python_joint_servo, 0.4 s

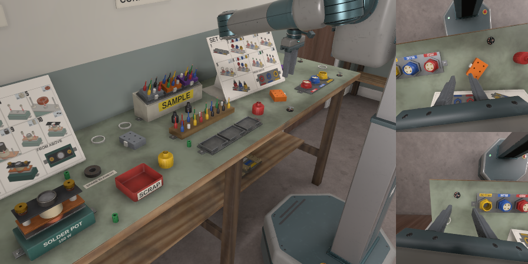R joints 99 98 -117 129 -102 76 -140, 341 -524 123, 0 1 -100, 12 99 1, 62. L joints 73 0 -94 111 72 -93 111, 393 -126 106, 0 0 -100, 0 100 0, 41. Torso joints 776. Base. Camera -311 1196 651, 60 -61 -52, -72 -70 0
right.servo_j([1.722, 1.702, -2.040, 2.247, -1.789, 1.335, -2.446])
right.gripper.move(0.062)
left.servo_j([1.271, 0.002, -1.638, 1.937, 1.260, -1.615, 1.941])
left.gripper.move(0.041)
torso.move(0.776)
base.move(0.000, 0.000, 0.000)

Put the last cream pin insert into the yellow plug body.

right.servo_j([1.722, 1.702, -2.040, 2.248, -1.790, 1.335, -2.446])
left.servo_j([1.270, 0.001, -1.639, 1.934, 1.262, -1.615, 1.940])
base.move(-0.040, 0.078, -0.002)
